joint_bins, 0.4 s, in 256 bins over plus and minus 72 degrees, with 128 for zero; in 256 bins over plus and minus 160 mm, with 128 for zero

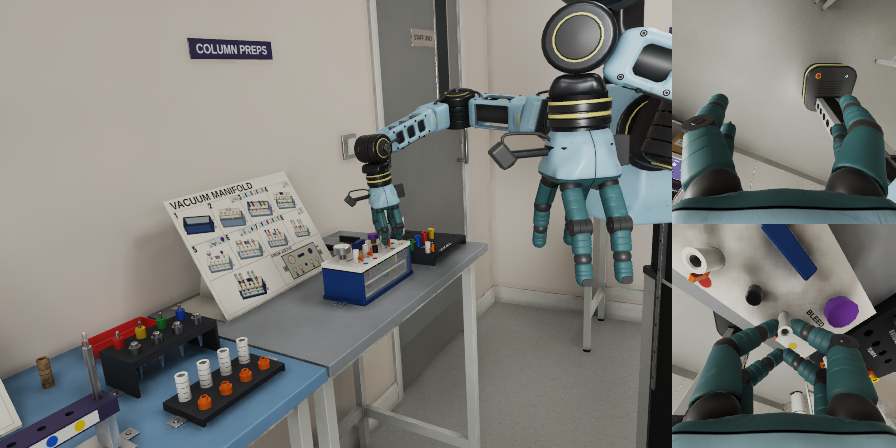R joints 104 50 -113 98 -80 84 -57, 465 -251 113, -12 -5 -99, 20 -98 2, 6, tips 19 -10 129, 19 12 130, -19 4 128, -19 -6 128. L joints 111 104 -82 127 -76 115 -65, 289 419 265, 0 0 -100, 0 -100 0, 112, tips 19 66 131, 19 -66 131, -19 -66 131, -19 66 131. Torso joints 731. Base. Camera 510 972 451, 7 -97 -23, -99 -5 -9

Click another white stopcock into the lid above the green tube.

129 128 129 129 128 129 129 0 128 114 137 128 149 146 128 146 144 128 111 142 128 129 128 128 128 128 128 255 128 128 128 128 128 128 128 128 128 128 128 128 128 128 128 128
